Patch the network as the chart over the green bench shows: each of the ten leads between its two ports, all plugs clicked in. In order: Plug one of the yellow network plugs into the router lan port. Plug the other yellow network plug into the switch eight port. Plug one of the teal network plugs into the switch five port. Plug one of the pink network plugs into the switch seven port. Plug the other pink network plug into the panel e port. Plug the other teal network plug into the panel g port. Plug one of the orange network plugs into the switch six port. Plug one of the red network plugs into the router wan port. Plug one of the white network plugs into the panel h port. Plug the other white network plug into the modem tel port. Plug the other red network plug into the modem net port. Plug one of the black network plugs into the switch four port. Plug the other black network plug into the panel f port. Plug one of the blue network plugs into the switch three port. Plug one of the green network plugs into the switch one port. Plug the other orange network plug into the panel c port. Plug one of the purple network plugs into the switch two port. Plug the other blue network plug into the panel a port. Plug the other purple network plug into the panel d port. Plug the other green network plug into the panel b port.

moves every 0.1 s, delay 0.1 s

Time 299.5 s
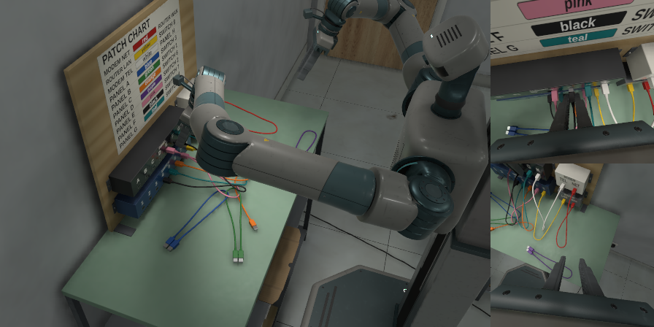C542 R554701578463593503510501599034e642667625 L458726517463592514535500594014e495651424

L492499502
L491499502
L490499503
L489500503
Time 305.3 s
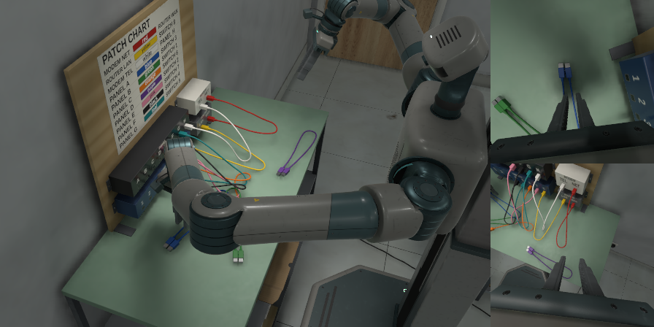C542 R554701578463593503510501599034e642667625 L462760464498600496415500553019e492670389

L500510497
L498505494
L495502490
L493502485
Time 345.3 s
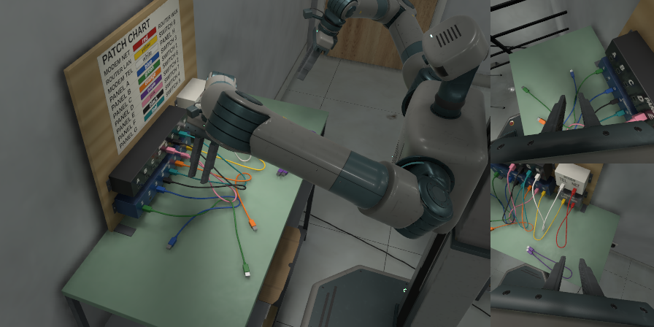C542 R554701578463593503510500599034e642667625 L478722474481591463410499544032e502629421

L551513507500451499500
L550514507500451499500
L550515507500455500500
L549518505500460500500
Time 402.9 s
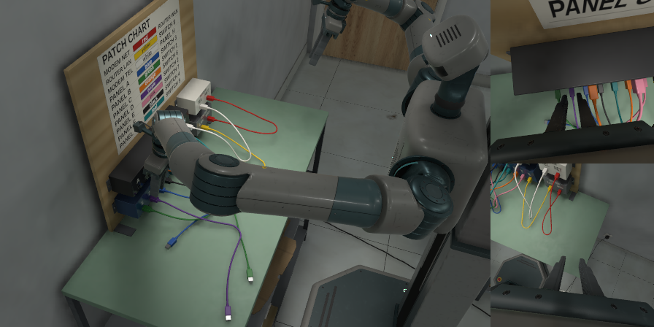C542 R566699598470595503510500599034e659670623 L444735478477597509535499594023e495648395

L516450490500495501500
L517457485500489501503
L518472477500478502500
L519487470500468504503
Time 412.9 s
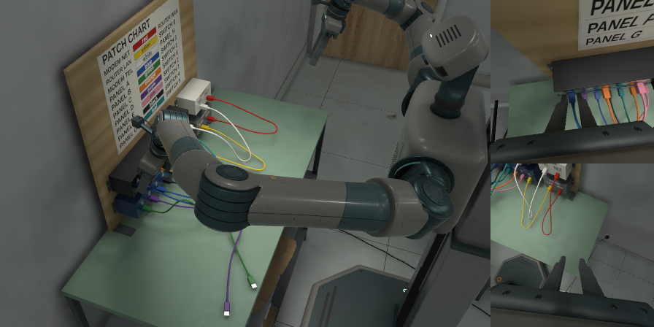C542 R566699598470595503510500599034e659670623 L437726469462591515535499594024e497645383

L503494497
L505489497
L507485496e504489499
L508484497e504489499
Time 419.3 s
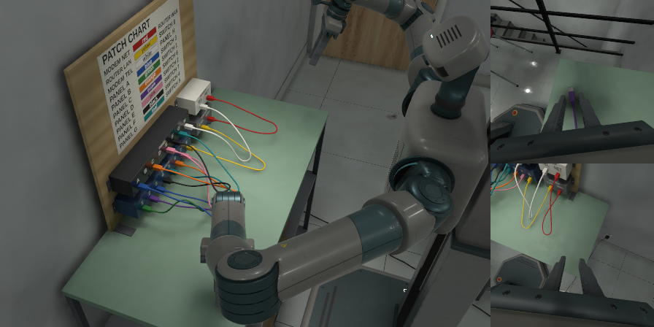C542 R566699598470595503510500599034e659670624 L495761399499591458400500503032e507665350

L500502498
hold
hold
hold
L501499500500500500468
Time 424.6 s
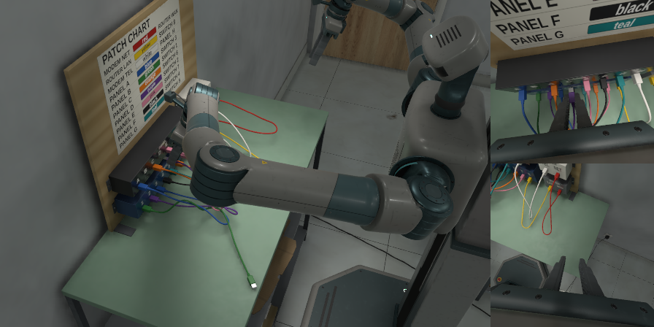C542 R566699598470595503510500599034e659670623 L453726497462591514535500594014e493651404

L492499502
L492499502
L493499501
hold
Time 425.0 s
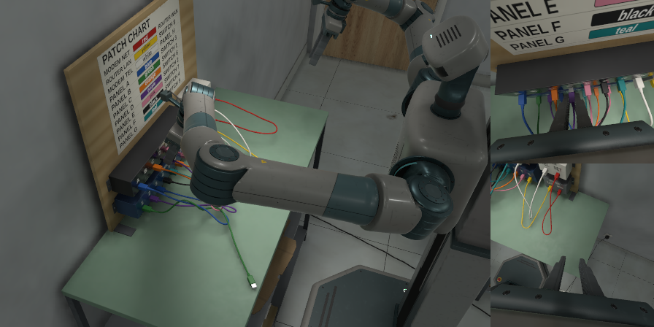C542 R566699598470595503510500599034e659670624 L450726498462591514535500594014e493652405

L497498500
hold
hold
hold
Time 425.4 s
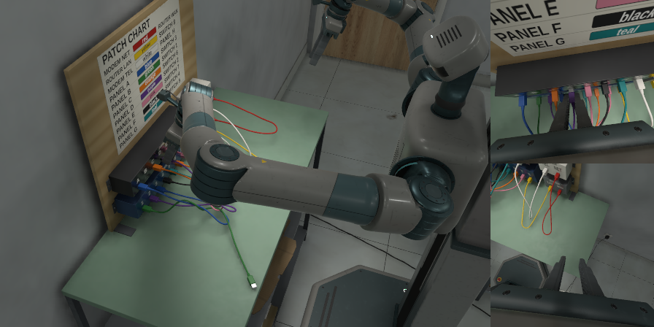C542 R566699598470595503510500599034e659670623 L450726498462592514535500594014e493652406

L497499500
L495499501
L492499502
L491499503
L490499503
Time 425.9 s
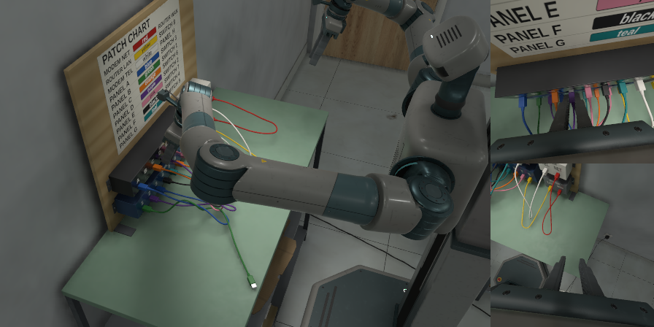C542 R567699598469595503510500599034e659670623 L449726498463592514535500594014e493653407

L490499503
L491499503
hold
hold
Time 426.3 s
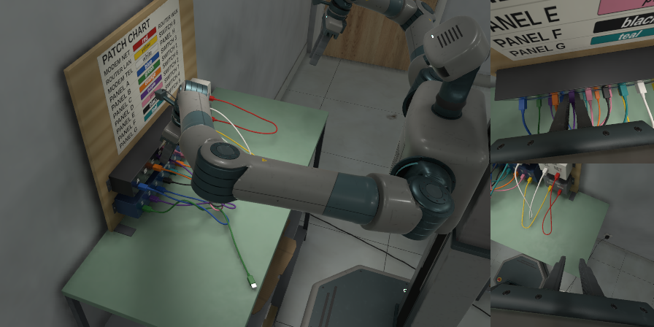C542 R567698598469595503510500599034e659670624 L448726499463592513535501594014e493653408

hold
L497499500
L500499499
L501499499
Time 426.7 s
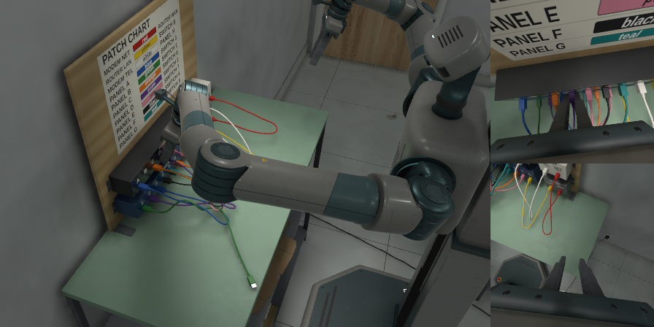C542 R566699598470595503510500599034e659670624 L448726499463592514535501594014e493653407

L502499499501500501510
L502499499501500501509
hold
hold
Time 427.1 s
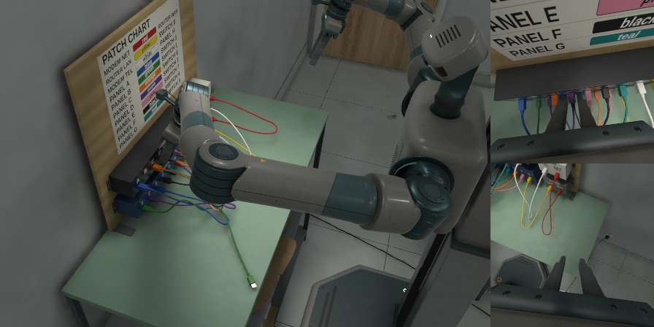C542 R566699598470595503510501599034e659670624 L448726499462591514535500594023e493653407

L501498498
L503494498
L505489497
L507484496e503488497
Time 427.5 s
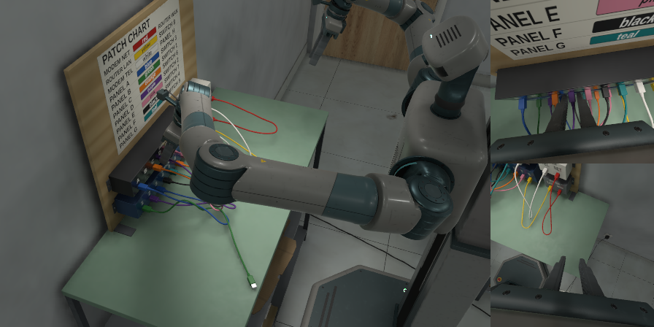C542 R566699598470595503510500599034e659670624 L449725498462591514535500594023e493652406

L507483496e503488498
L506487497
hold
hold
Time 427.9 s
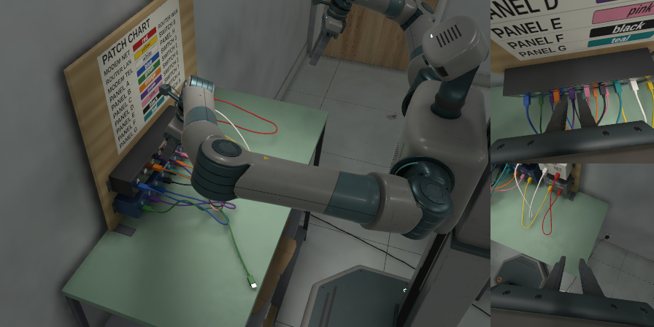C542 R567699598469595503510500599034e659670623 L451720498461591515535500594023e494649405

hold
L503495496500499500500
L507492493500496500500
L515490485500488500500
L523491476500479500503
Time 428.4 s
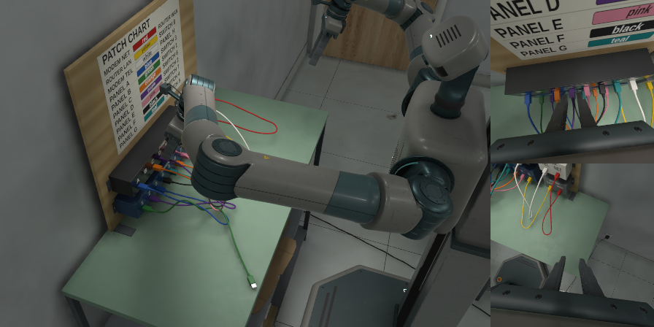C542 R566699598470595503510500599034e659670623 L452719497461591513533500594023e494647404

L531496465500468500500
L537501456500460500503
L540506451500454500500
L541509448500452500500
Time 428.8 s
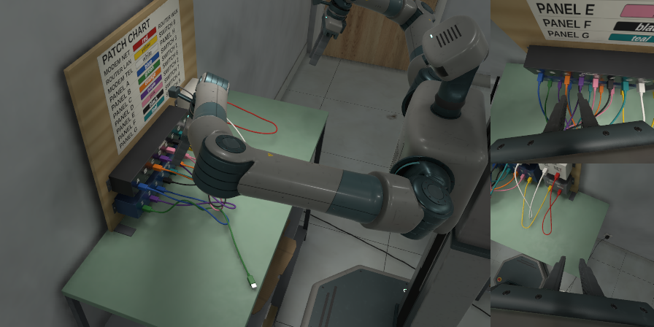C542 R566699598470595503510501599034e659670623 L461718486459591500499500600027e496643402

L542511448500451500500e502494500
L542512448499450500503e501497499
L542513448499450499500e501498497
L542514448499450499500
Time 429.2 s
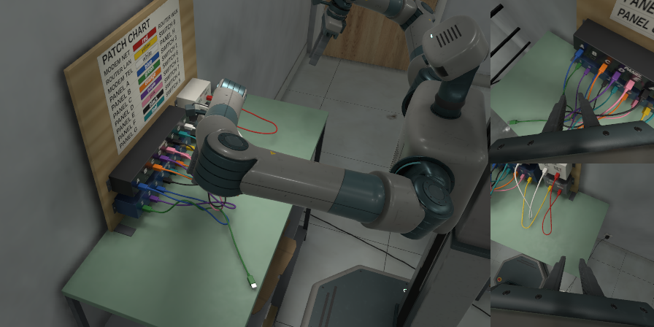C542 R566699598470595503510501599034e659670624 L474722470464591479447499585030e496641400

L542515448499450499500
L542516448499450499503
L542517449499450500500
L542517449499451500500e501510470
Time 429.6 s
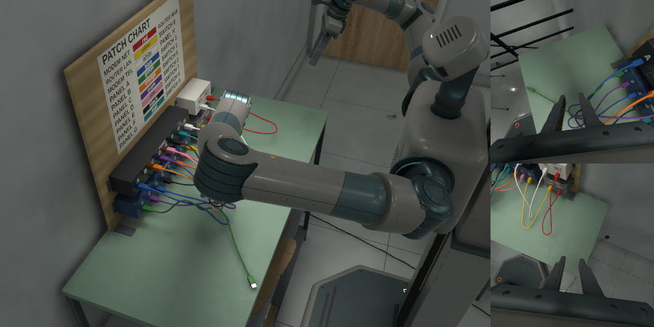C542 R566699598470595503510501599034e659670624 L487727453481591464410499544033e496643394

L542517449499451499500e503510464
L542517449500453499503e506511458
L540519451500458499500e507514455
L537522454500465499500e509515454
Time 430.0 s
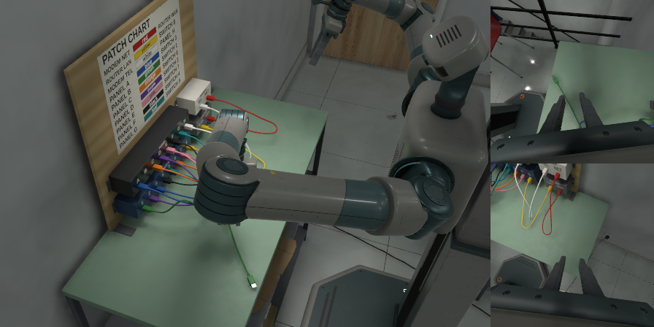C542 R566699598470595503510501599034e659670623 L499733437502591459400499492036e498646381

L531527460499476499500
L524531467500486499500
L516533474
L510533480500497500500
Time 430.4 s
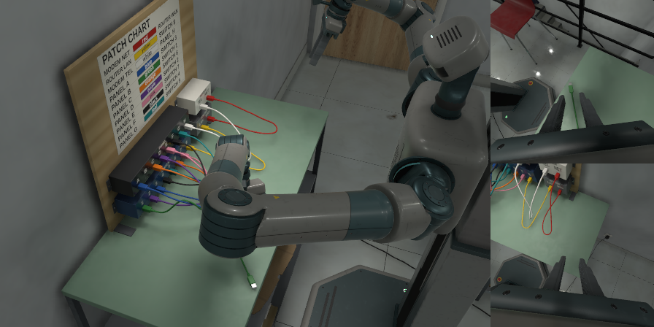C542 R566699598470595503510501599034e659670623 L509741424514591461406500467036e499652370

L507527485
L504519490
L503510494
L502505497
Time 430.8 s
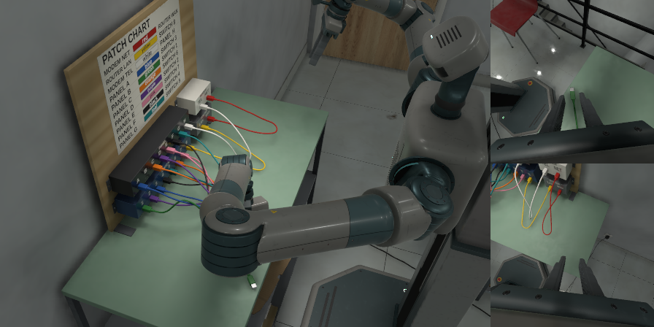C542 R566699598470595503510500599034e659670624 L510750420515591461406500465036e499657367

hold
hold
hold
hold
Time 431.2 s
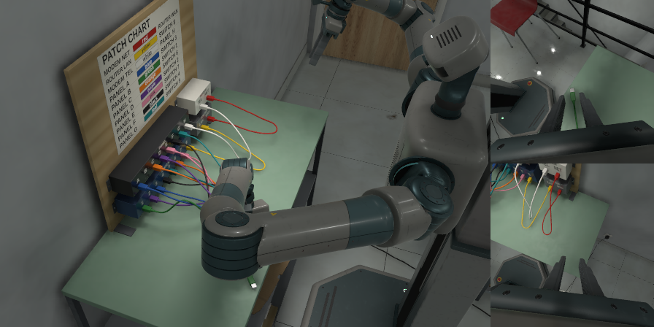C542 R566699598470595503510500599034e659670624 L511751419514591461406500465036e499657367

L500504500500501500497
L500509501
L499516501
L500521500
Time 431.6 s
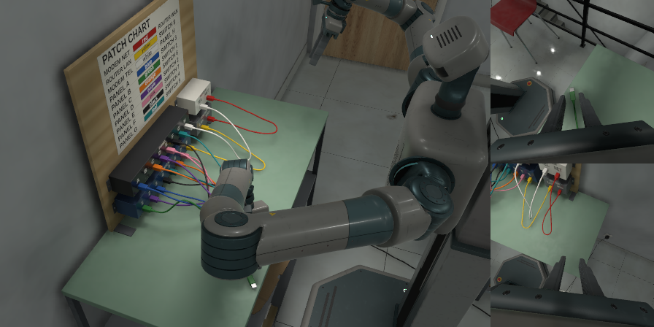C542 R566699598470595503510500599034e659670624 L511753420514591461406500466033e499659368

L501523497
L502521495e498511501
L502516494e499507500
L502510495
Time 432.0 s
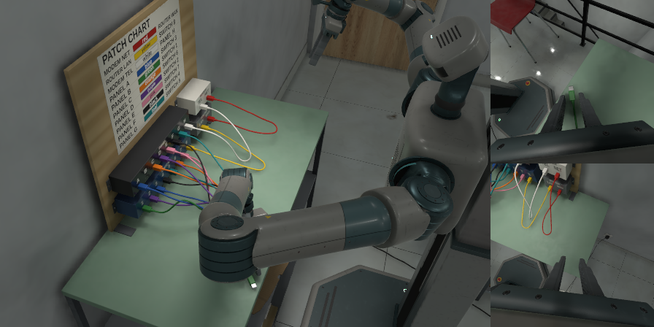C542 R566699598470595503510500599034e659670624 L511760419514591460406500466033e498663369

hold
L501502498
hold
hold
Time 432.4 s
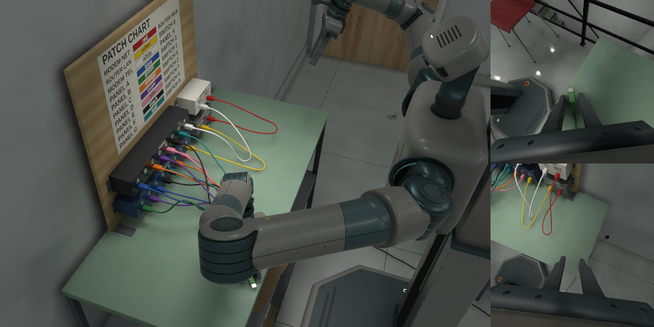C542 R566699598470595503510500599034e659670624 L511762418514591461406500466033e498663368

L501500499500500500467
hold
hold
hold
hold
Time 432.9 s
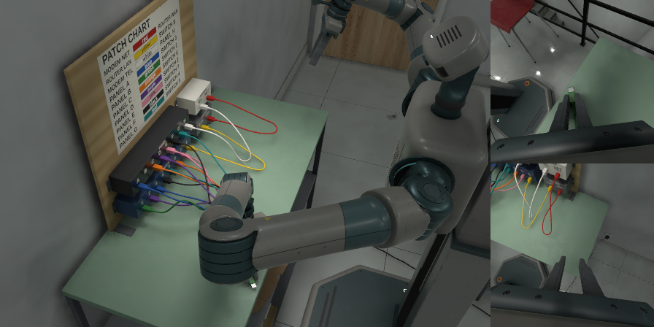C542 R566699598470595503510500599034e659670624 L511762418514591461406500466014e498663368

hold
L500496501
L499492502
L494484506500504500500
L489478509500511500500
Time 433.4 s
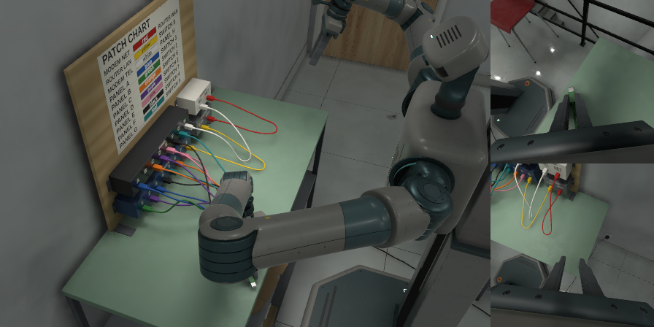C542 R566699598470595503510500599034e659670624 L510760419514591460406500467014e498662369

L481472511500522500500
L473469512500532500500
L468468514500540500500e499475517
L465468516500544501500
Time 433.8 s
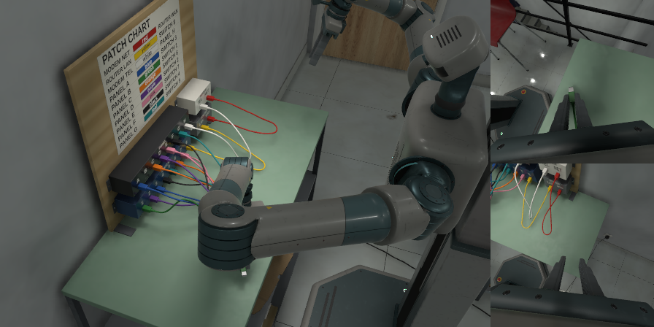C542 R566699598470595503510500599034e659670624 L503751423502591458400500496014e497656373

L463469520500546501500
L462469524500547501500
L462470527500547500500
L463470529500546500500e504481504
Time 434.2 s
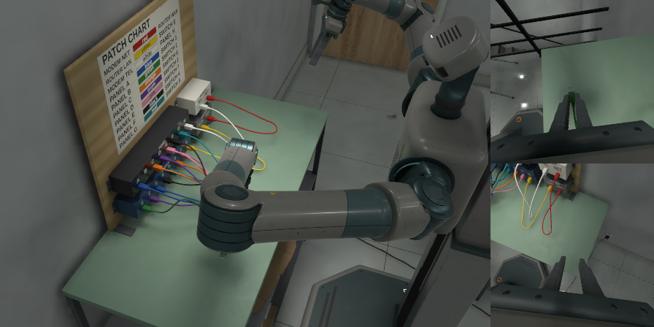C542 R566699598470595503510500599034e659670624 L491741431481591463411500546014e498649376

L468468528500542501500
L474464527500538501500
L481462527500533501500
L485463529500531500500
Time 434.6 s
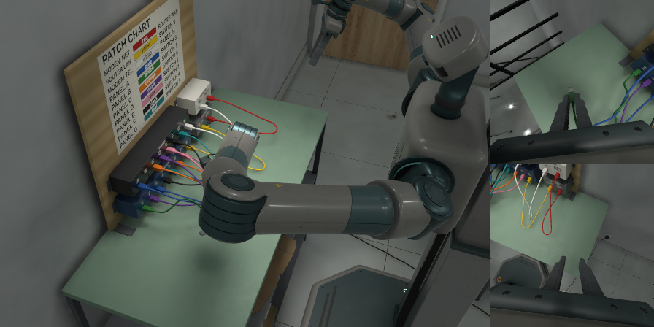C542 R566699598470595503510500599034e659670624 L482730441467591475440500580014e500643376

L482470534500534500500
L475477539500540500500e502493500
L469483542500545500500e501498498
L466486544501548501500e500503496
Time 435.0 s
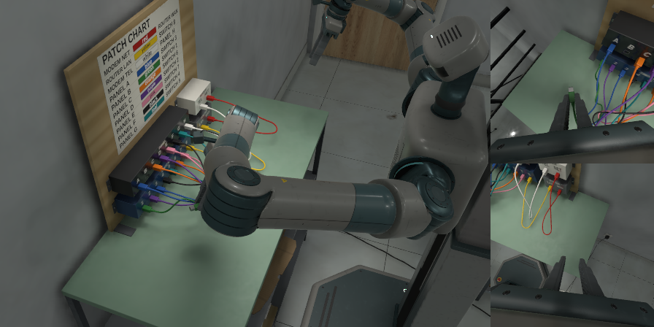C542 R566699598470595503510500599034e659670624 L475722453460591490478501597014e501640377

L464488545501547501500
L463490544501543501500
L461494540501533501500
L461500534501522501500
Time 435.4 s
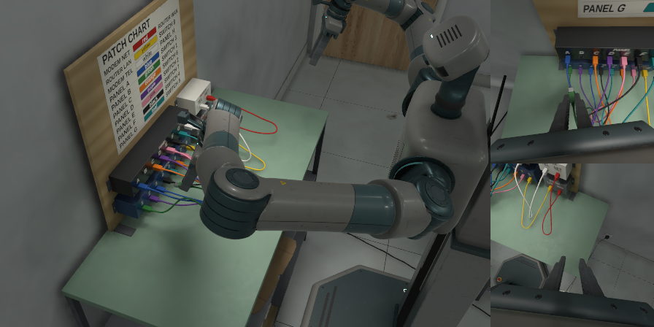C542 R566699598470595503510500599034e659670623 L463719467460591510525500597014e500642377

L461507525501512501500
L464512518
L469515512e492512518
L475516508
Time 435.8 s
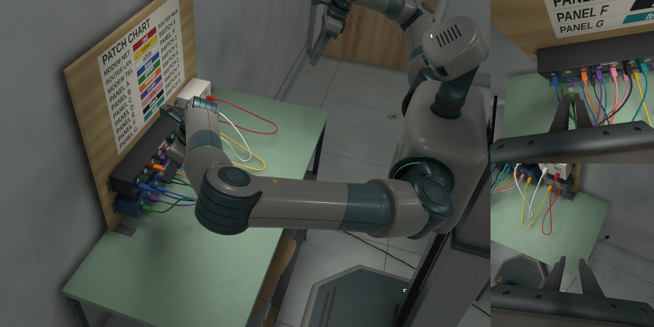C542 R566699598470595503510500599034e659670623 L451722475461591515536500593014e497646383

L483512505
L490508503
L495505501
hold
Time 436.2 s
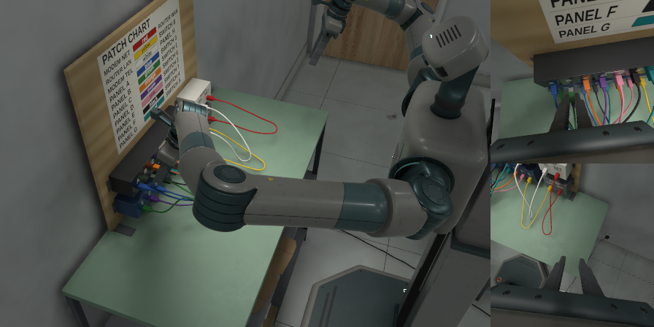C542 R566699598470595503510500599034e659670623 L446725477461591515536500593014e496648386

hold
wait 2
L498499499
L496499500
L493499501
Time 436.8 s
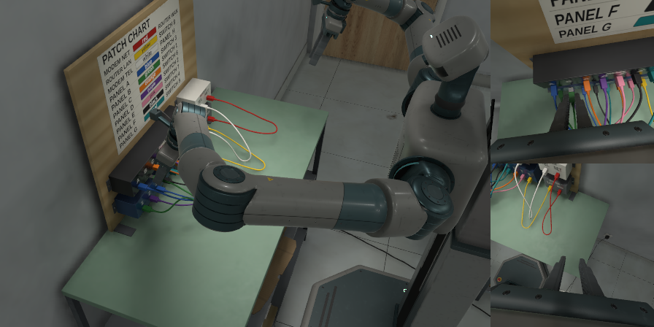C542 R566699598470595503510500599034e659670623 L446726477461591515535500594014e496649387

L492499502
L492499501
L494499501
L496499500
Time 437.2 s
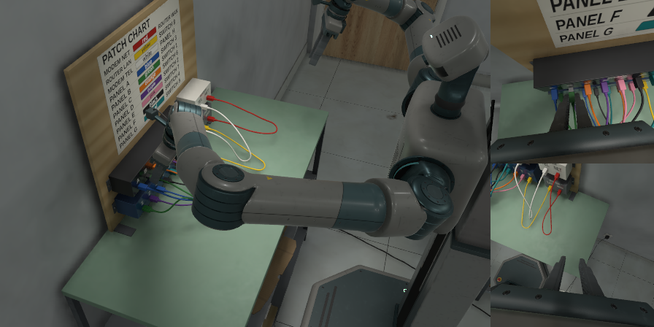C542 R566699598470595503510500599034e659670623 L443726478461591515535500594014e495649388

hold
hold
hold
L497499500
